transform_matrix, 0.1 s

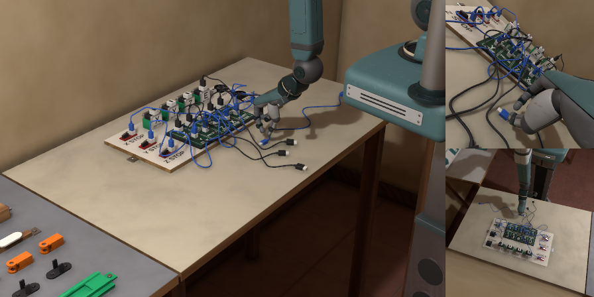R 481 71 40, 1 1 -100, 99 12 1, 0, tips 16 36 122, 17 57 123, 6 44 72. Base. Camera -654 1175 867, 67 -56 -49, -64 -76 -1
matrix: -0.120 0.993 0.006 0.481 0.993 0.120 0.008 0.071 0.007 0.007 -1.000 0.040; gripper: 0.000; thumb: 0.016 0.036 0.122; index: 0.017 0.057 0.123; middle: 0.006 0.044 0.072
base: 0.000 0.000 0.000

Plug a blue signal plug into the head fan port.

matrix: -0.123 0.992 0.004 0.481 0.992 0.123 0.013 0.073 0.013 0.006 -1.000 0.025; gripper: 0.001; thumb: 0.015 0.032 0.123; index: 0.015 0.062 0.124; middle: 0.006 0.044 0.074
